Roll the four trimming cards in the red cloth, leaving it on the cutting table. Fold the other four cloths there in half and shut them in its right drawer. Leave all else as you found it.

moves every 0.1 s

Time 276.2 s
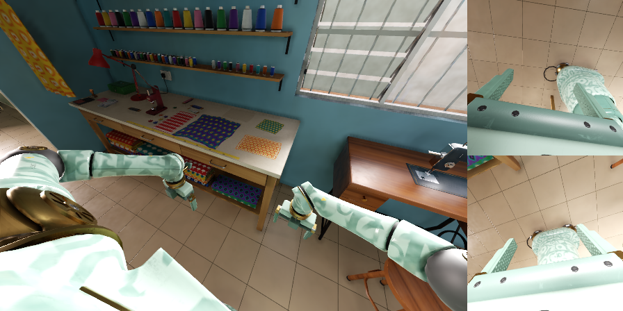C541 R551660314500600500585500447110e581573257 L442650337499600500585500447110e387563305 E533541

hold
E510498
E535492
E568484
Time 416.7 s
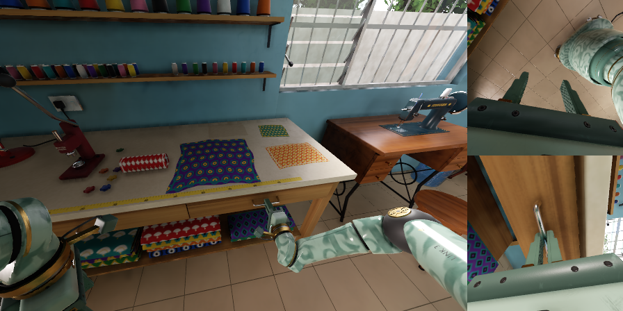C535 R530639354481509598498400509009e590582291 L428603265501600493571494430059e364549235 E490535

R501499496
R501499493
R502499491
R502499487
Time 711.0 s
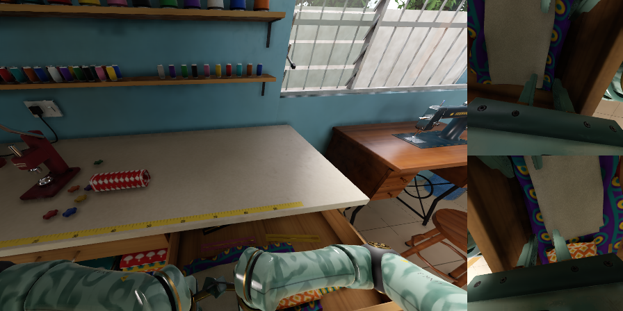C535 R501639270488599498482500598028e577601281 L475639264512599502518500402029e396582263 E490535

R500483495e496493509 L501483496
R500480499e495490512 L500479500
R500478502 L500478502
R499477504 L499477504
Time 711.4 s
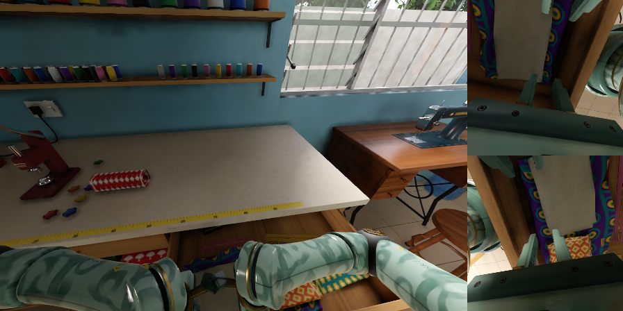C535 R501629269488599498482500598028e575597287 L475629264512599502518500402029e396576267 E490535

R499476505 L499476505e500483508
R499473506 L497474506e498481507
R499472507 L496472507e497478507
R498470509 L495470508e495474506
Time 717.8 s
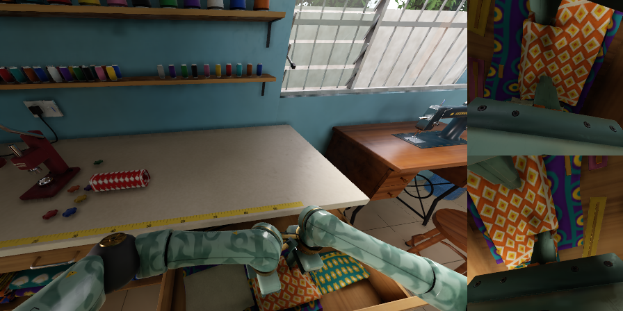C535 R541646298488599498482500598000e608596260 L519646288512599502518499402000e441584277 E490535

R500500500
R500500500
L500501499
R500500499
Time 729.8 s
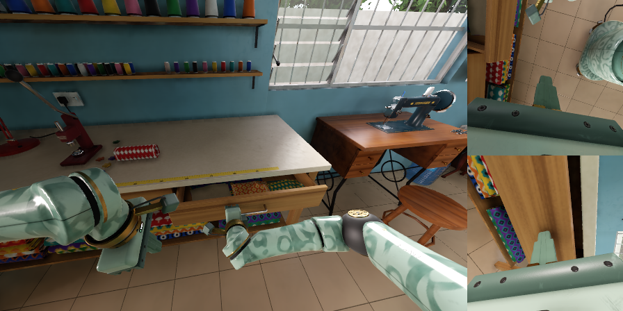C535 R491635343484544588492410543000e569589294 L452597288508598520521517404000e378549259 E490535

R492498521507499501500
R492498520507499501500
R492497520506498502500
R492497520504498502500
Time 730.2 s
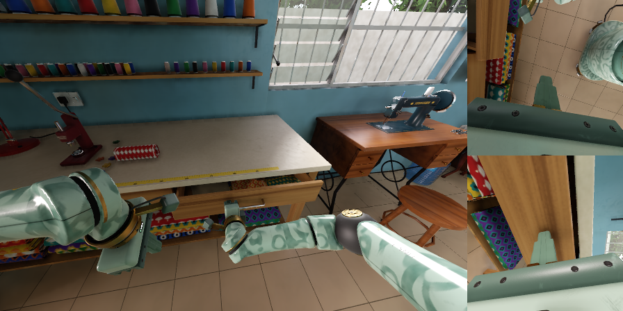C535 R490635350484535592494406535000e566589295 L452597288508598519521517404000e378549259 E490535

R492497520
R492497519e490491508
R491497519
R491497518
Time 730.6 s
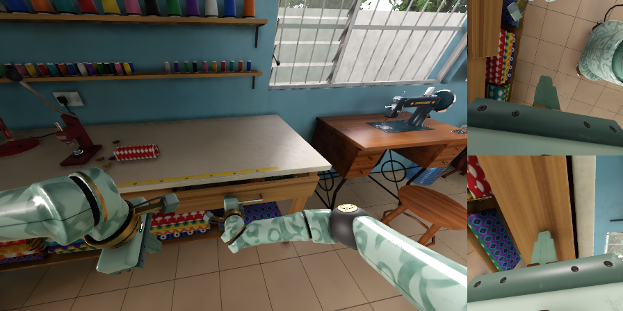C535 R489635357484534593494406534000e563587297 L452597288508598519521517404000e378549259 E490535

R492497515
R492497512
R493497510
R493497508
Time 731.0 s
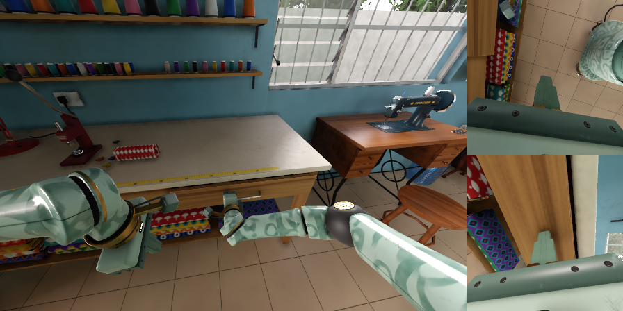C535 R488635361484534592494406534000e562586297 L452596288508598519521517404000e378549259 E490535

hold
hold
hold
R493497505
R494497507
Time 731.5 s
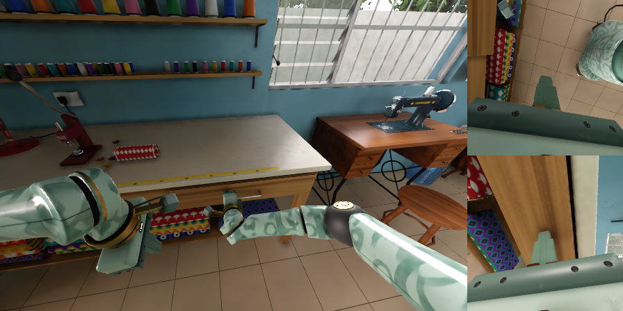C535 R488635362484534592494406534000e561586298 L452597288508598519521517404000e378549259 E490535

R494497509
R494497509
R495497509
R495497510
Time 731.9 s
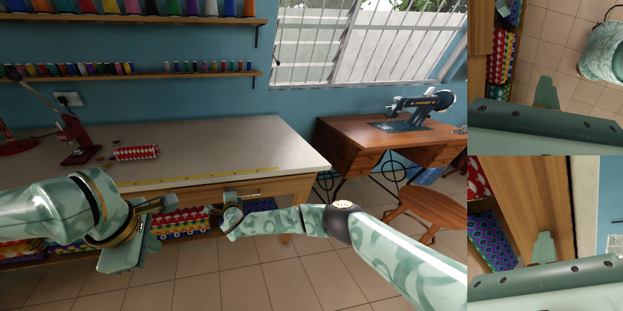C535 R488635364483534592494406534000e561585298 L452597288509598519521517404000e378549259 E490535

R496497510
R496497510
R495497510
R495497511
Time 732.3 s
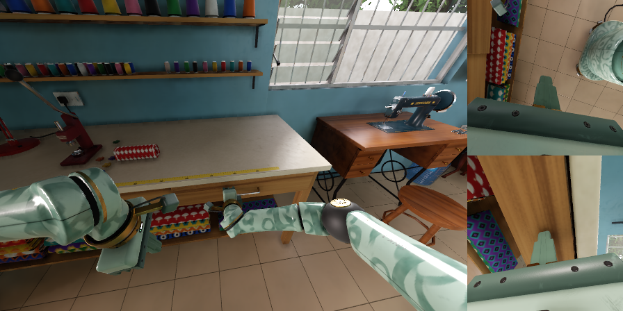C535 R487635367483534592494406534000e560585298 L452597288509598519521517404000e378549259 E490535

R495497510
R495497509
R495497510
R495496510
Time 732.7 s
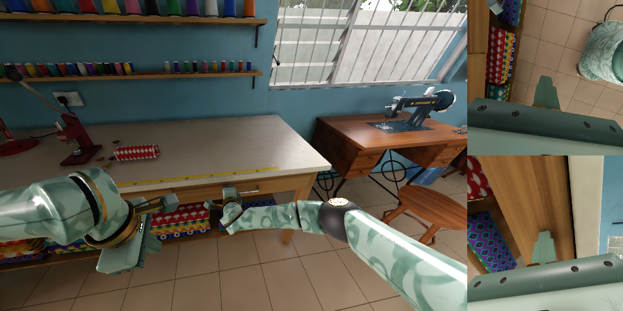C535 R487635369483534592494406534000e558584299 L452597288509598519521517404000e378549259 E490535

R495496510
R495496510
R495496510
R500500500500500500500
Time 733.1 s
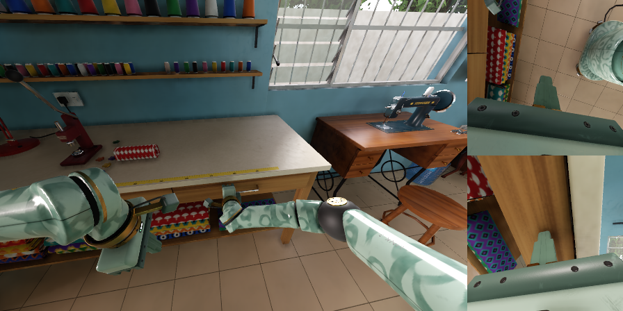C535 R487635370483535592494406534000e557584299 L452596288508598520521517404000e378549260 E490535

hold
hold
hold
hold
hold
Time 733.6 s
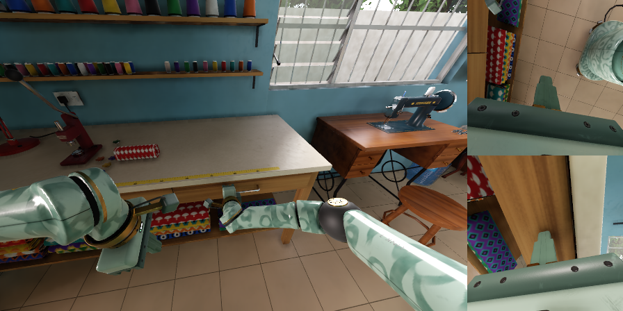C535 R487635370483535592494406534000e558584298 L453597288509598519521517404000e378549259 E490535

R501498493 L500499500500500500528
R503497485 L500499500500500500540
R505498480 L500500499500500500540
R505498480500500500510 L500500499500500500540
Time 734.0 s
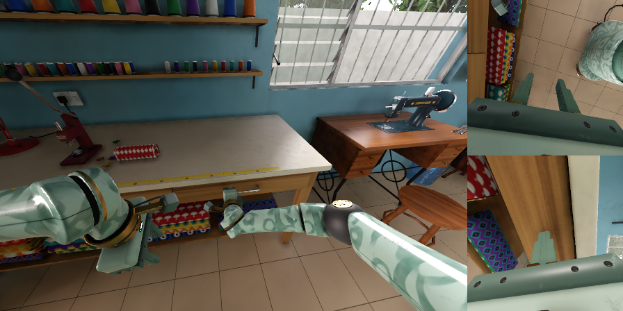C535 R488635366483535592494406534000e561585297 L452597288509598519521517404042e378549259 E490535

R507498480500500500508e512502498 L500499499500500500540
R510497480499500500517 L501499500500500500540
R515496479497500499500
R520497477495500499525 L500500499
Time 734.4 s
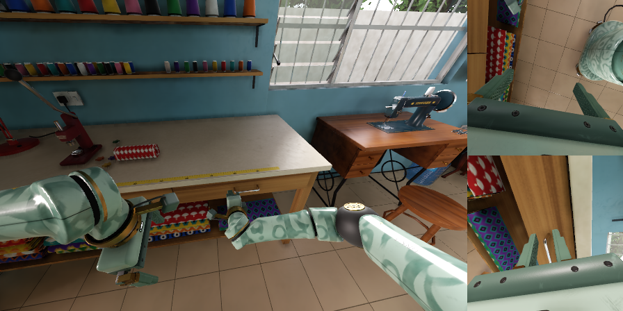C535 R492634357483536592494407536027e569586296 L453597288509598519521517404110e378549259 E490535

R523496477494500499500
R524495477494500499520e527494496
R524496476494500498500
R524496476494500498521
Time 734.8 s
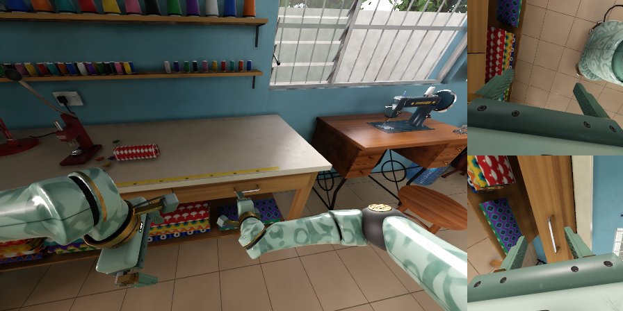C535 R503632345484546587492411545068e581584294 L452597288509598519521517404110e378549259 E490535

R524496476494500499500
R525496476493500499520
R525496477494500499500e525490492
R523496478494500499500
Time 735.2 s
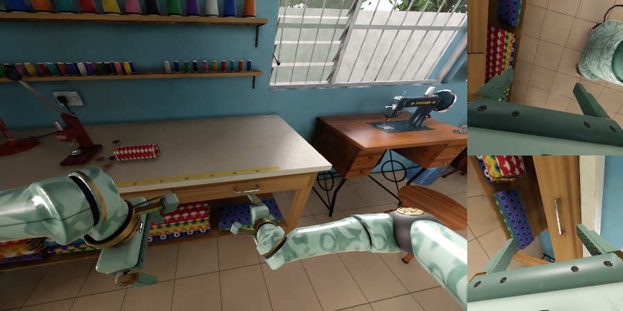C535 R512630336484553583490415552110e592581290 L452597288509598519521517404110e378549259 E490535

R514497487
hold
R500500500
hold
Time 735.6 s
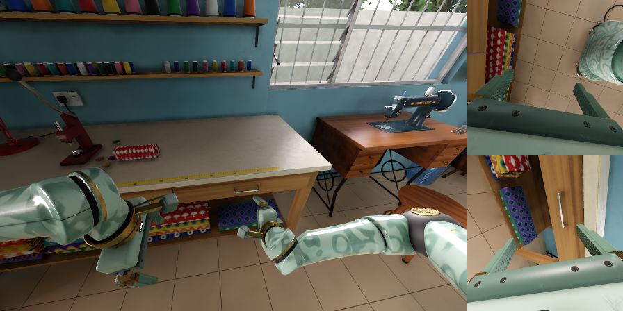C535 R517629332484557581489418556110e596580288 L453597288509598519521517404110e378549259 E490535

hold
hold
hold
hold
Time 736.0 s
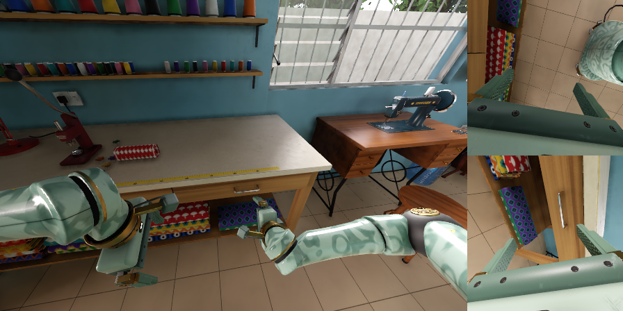C535 R517629332484557581490418556110e596580289 L453597288509598519521517404110e378549259 E490535

hold
hold
hold
hold
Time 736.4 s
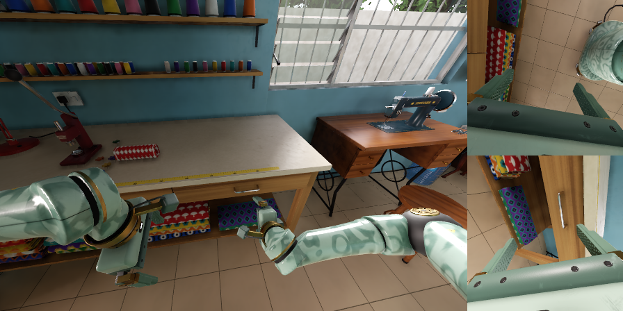C535 R517629332484557581490418556110e596580289 L453597288509598519521517404110e378549259 E490535

done
